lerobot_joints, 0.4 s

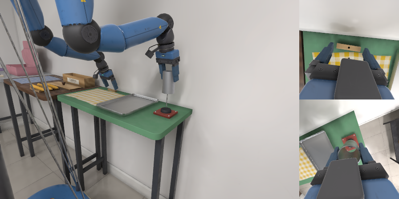R joints 11 1 108 1 -91 -2, 498 -291 180, 30 -4 -95, -15 -99 0, 61. L joints 1 10 69 1 -55 -3, 579 219 36, 42 -1 -91, -3 -100 0, 94. Torso joints 819. Camera -129 -643 289, 77 56 -30, 60 -80 5
{"right_j1.pos": 10.6, "right_j2.pos": 1.1, "right_j3.pos": 108.3, "right_j4.pos": 0.8, "right_j5.pos": -91.5, "right_j6.pos": -1.7, "right_grip.pos": 65, "left_j1.pos": 0.9, "left_j2.pos": 10.1, "left_j3.pos": 69.4, "left_j4.pos": 1.4, "left_j5.pos": -54.5, "left_j6.pos": -3.5, "left_grip.pos": 100, "t1.pos": 819.5}

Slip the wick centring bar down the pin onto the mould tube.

{"right_j1.pos": 10.5, "right_j2.pos": -0.4, "right_j3.pos": 97.3, "right_j4.pos": 0.7, "right_j5.pos": -78.9, "right_j6.pos": -1.8, "right_grip.pos": 55, "left_j1.pos": 0.8, "left_j2.pos": 12.8, "left_j3.pos": 62.3, "left_j4.pos": 1.4, "left_j5.pos": -50.2, "left_j6.pos": -3.5, "left_grip.pos": 100, "t1.pos": 819.6}
